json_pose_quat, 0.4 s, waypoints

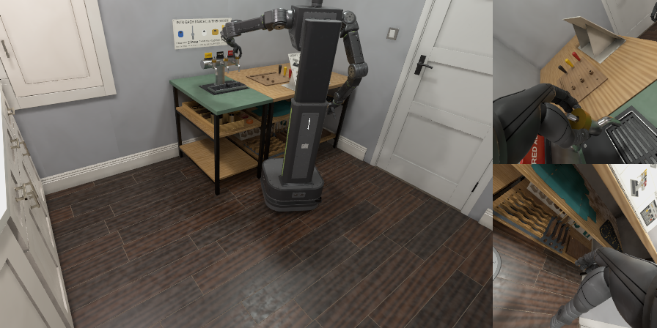R 164 -298 660, -7 -19 -98, 99 13 -10, 81, tips 13 -10 103, 18 89 104, 3 90 105, -11 90 102, -24 88 86. L 536 413 993, 1 -1 -100, -52 86 -1, 28, tips 13 -19 104, 21 -60 105, 5 -59 105, -8 -35 48, -18 -34 43. Base. Camera -1793 637 1515, 83 -12 -55, -12 -99 5
{"right": {"position": [0.164, -0.298, 0.660], "rotation": [0.034, 0.651, 0.752, -0.094], "gripper": 0.081, "thumb": [0.013, -0.010, 0.103], "index": [0.018, 0.089, 0.104], "middle": [0.003, 0.090, 0.105], "ring": [-0.011, 0.090, 0.102], "little": [-0.024, 0.088, 0.086]}, "left": {"position": [0.536, 0.413, 0.993], "rotation": [0.002, -0.268, 0.963, -0.003], "gripper": 0.028, "thumb": [0.013, -0.019, 0.104], "index": [0.021, -0.060, 0.105], "middle": [0.005, -0.059, 0.105], "ring": [-0.008, -0.035, 0.048], "little": [-0.018, -0.034, 0.043]}, "base": [0.000, 0.000, 0.000]}

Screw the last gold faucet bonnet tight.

{"right": {"position": [0.164, -0.299, 0.660]}, "left": {"position": [0.535, 0.413, 0.993], "rotation": [0.001, -0.269, 0.963, -0.003], "gripper": 0.036, "thumb": [0.014, -0.014, 0.104], "index": [0.020, -0.065, 0.105], "middle": [0.005, -0.064, 0.106], "ring": [-0.008, -0.035, 0.047]}}
